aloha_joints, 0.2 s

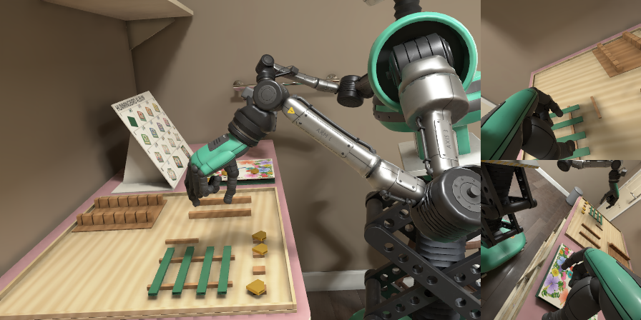R joints 55 52 -30 95 101 -103 -69, 465 -244 138, -1 -1 -100, -26 97 -1, 53, tips 15 0 124, 15 93 125, 6 43 74, -10 40 66, -21 39 59. L joints -6 42 36 130 44 -87 33, 428 428 126, 12 -16 -98, -89 -45 -3, 27, tips 15 -18 125, 15 -76 125, 7 -44 75, -10 -41 66, -22 -39 60. Torso joints 203. Base. Camera 150 1081 385, 31 -92 -26, -95 -30 -7
[-0.097, 0.736, 0.631, 2.261, 0.771, -1.519, 0.579, 0.28, 0.015, -0.018, 0.125, 0.015, -0.076, 0.125, 0.007, -0.044, 0.075, -0.010, -0.041, 0.066, -0.022, -0.039, 0.060, 0.968, 0.901, -0.519, 1.661, 1.768, -1.799, -1.202, 0.56, 0.015, 0.000, 0.124, 0.015, 0.093, 0.125, 0.006, 0.043, 0.074, -0.010, 0.040, 0.066, -0.021, 0.039, 0.059, 0.203, 0.000, 0.000, 0.000]

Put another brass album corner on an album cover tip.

[-0.172, 0.691, 0.697, 2.283, 0.670, -1.559, 0.635, 0.28, 0.015, -0.018, 0.125, 0.015, -0.076, 0.125, 0.007, -0.044, 0.075, -0.010, -0.041, 0.067, -0.021, -0.039, 0.059, 0.968, 0.900, -0.519, 1.661, 1.767, -1.800, -1.202, 0.55, 0.015, 0.000, 0.124, 0.015, 0.093, 0.125, 0.006, 0.043, 0.075, -0.010, 0.040, 0.066, -0.021, 0.039, 0.059, 0.203, 0.000, 0.000, 0.000]
